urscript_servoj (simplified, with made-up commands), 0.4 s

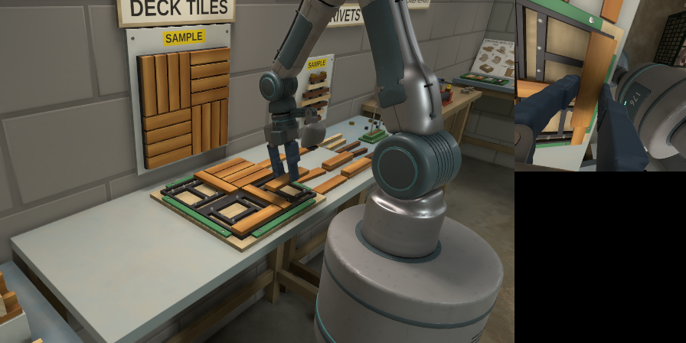R joints 11 22 128 -5 46 -96, 366 -81 100, -28 -1 -96, -96 0 28, 34. Torso joints 196. Base. Camera -194 740 582, 58 -69 -43, -75 -66 5
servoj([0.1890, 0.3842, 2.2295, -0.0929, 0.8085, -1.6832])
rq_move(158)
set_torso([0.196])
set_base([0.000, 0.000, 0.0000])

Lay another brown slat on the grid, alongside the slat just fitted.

servoj([-0.0389, 0.4186, 2.2091, 0.0092, 0.8113, -1.5354])
rq_move(175)
